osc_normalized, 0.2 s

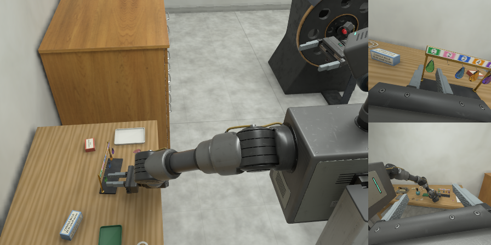R 480 -45 573, -24 97 -7, 96 24 12, 110. L 405 716 74, 11 99 -8, 99 -11 1, 32. Camera -502 503 1184, 74 -8 -67, -10 -100 1

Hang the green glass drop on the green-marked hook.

[0.000, 0.000, 0.000, 0.000, 0.000, 0.000, -1.00, -0.011, -0.134, 0.034, -0.031, 0.004, 0.000, 0.42]
